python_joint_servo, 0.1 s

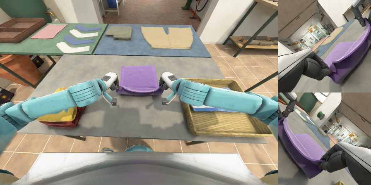R joints 61 48 -74 136 13 -79 71, 461 -125 927, 28 7 -96, 93 22 29, 0, tips 15 38 125, 22 54 127, 3 48 126. L joints 52 46 -66 137 11 -80 65, 460 125 926, 29 -6 -96, -93 21 -29, 0, tips 22 -41 124, 21 -51 126, 4 -46 126. Torso joints 288. Base. Head 0 56. Camera 147 0 1330, 56 0 -83, 0 -100 0
right.servo_j([1.058, 0.843, -1.299, 2.379, 0.224, -1.372, 1.245])
right.gripper.move(0.000)
right.move_thumb(0.015, 0.038, 0.125)
right.move_index(0.022, 0.054, 0.127)
right.move_middle(0.003, 0.048, 0.126)
left.servo_j([0.914, 0.806, -1.148, 2.383, 0.200, -1.403, 1.141])
left.gripper.move(0.000)
left.move_thumb(0.022, -0.041, 0.124)
left.move_index(0.021, -0.051, 0.126)
left.move_middle(0.004, -0.046, 0.126)
torso.move(0.288)
base.move(0.000, 0.000, 0.000)
head.move(0.001, 0.979)

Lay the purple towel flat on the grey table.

right.servo_j([1.054, 0.840, -1.303, 2.381, 0.230, -1.384, 1.246])
right.move_thumb(0.021, 0.079, 0.103)
right.move_index(0.018, 0.024, 0.111)
right.move_middle(0.006, 0.033, 0.117)
left.servo_j([0.919, 0.809, -1.158, 2.384, 0.214, -1.407, 1.146])
left.move_thumb(0.020, -0.076, 0.104)
left.move_index(0.018, -0.023, 0.111)
left.move_middle(0.005, -0.034, 0.117)
head.move(0.003, 0.977)
